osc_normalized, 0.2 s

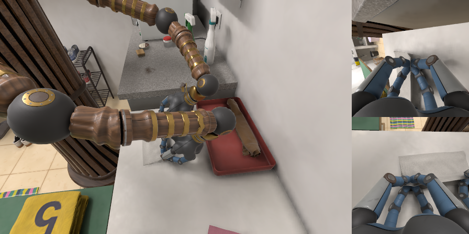R 658 -155 844, -63 -14 -76, 26 89 -38, 5, tips 0 -11 176, 11 -2 176, -1 13 176, -10 3 175. L 575 19 844, -67 -11 -74, 27 89 -38, 3, tips 0 13 175, 10 -1 173, 0 -10 173, -10 3 174. Base. Camera 834 -444 1419, -26 62 -74, 94 33 -5

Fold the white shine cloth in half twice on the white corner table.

[-0.003, 0.003, 0.027, 0.000, 0.000, 0.000, 0.86, 0.000, -0.126, 0.051, 0.163, 0.000, 0.075, 0.000, 0.151, 0.076, -0.163, 0.000, 0.076, 0.000, 0.007, 0.036, 0.000, 0.000, 0.000, 1.00, 0.000, 0.037, 0.019, 0.038, 0.000, 0.031, 0.000, -0.044, 0.031, -0.044, 0.000, 0.032, 0.000, 0.000, 0.000]
